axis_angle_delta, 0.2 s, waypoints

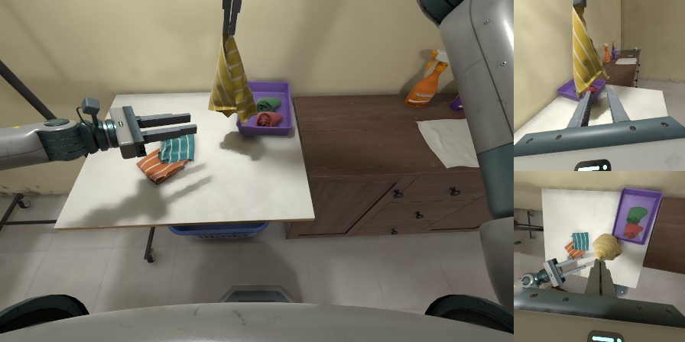R 641 60 1220, -1 21 -98, 1 -98 -21, 2. L 556 179 1023, 47 -84 -28, -87 -49 0, 36. Base. Head 0 56. Camera 127 3 1444, 56 0 -83, 0 -100 0

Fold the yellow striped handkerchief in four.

right position: -0.8 -0.8 0.0; rotation: 0.15 0.49 -0.86 9.3; gripper: 0.0
left position: -0.4 0.1 0.1; rotation: 0.25 0.39 -0.89 0.7
base: 0.0 0.0 0.0
head: 0.1 -0.2
